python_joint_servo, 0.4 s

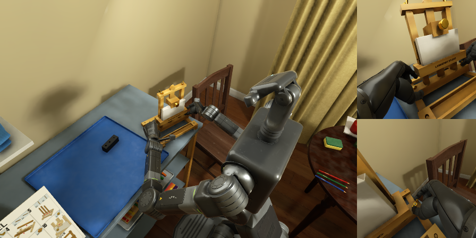R joints -1 14 3 109 -11 -58 90, 493 -343 65, 66 26 -71, 37 -93 0, 7, tips 10 32 124, 16 63 126, 7 45 63, -10 42 56, -22 42 51. L joints 44 15 -69 75 21 -10 49, 537 -115 78, 21 -63 -75, -76 38 -54, 22, tips 15 -22 124, 14 -74 125, 7 -44 74, -10 -40 66, -21 -39 60. Torso joints 356. Base. Camera -33 641 1137, 35 -60 -72, -82 -56 7
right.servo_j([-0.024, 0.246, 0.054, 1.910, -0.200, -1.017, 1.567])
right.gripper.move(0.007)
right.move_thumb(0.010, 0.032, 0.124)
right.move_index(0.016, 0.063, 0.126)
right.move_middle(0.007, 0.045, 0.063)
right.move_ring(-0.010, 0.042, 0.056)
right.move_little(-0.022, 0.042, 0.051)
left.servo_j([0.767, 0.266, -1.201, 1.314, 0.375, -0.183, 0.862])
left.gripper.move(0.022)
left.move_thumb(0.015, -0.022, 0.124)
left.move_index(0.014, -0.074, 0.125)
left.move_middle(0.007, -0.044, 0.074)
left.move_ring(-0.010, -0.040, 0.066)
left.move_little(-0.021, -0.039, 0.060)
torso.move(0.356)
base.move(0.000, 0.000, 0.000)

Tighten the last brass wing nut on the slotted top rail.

right.servo_j([-0.060, 0.504, 0.014, 1.868, 0.200, -0.847, 1.402])
right.gripper.move(0.030)
right.move_thumb(0.015, 0.015, 0.125)
right.move_index(0.015, 0.078, 0.125)
right.move_middle(0.007, 0.044, 0.070)
right.move_ring(-0.010, 0.041, 0.063)
right.move_little(-0.021, 0.040, 0.058)
left.servo_j([0.813, 0.260, -1.247, 1.293, 0.394, -0.228, 0.856])
left.gripper.move(0.012)
left.move_thumb(0.015, -0.029, 0.125)
left.move_index(0.015, -0.065, 0.126)
left.move_middle(0.006, -0.044, 0.074)
left.move_ring(-0.010, -0.040, 0.065)
